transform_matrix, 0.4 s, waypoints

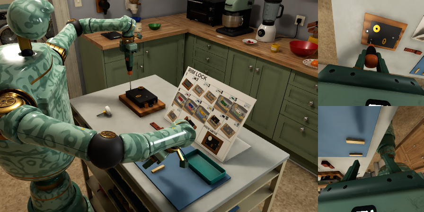R 460 -140 99, -47 34 -82, -58 -82 -1, 70. L 376 478 239, -1 -1 -100, 50 -87 1, 28. Base. Camera 421 -904 797, 7 85 -52, 100 -8 0
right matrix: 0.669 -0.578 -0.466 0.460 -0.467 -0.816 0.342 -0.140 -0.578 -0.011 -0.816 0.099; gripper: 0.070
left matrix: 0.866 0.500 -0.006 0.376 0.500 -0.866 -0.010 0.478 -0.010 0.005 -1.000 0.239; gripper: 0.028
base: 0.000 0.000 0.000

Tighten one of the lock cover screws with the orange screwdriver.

right matrix: 0.669 -0.578 -0.466 0.460 -0.467 -0.816 0.341 -0.140 -0.578 -0.011 -0.816 0.099
left matrix: 0.246 0.969 0.000 0.376 0.969 -0.246 -0.005 0.477 -0.005 0.001 -1.000 0.237; gripper: 0.000
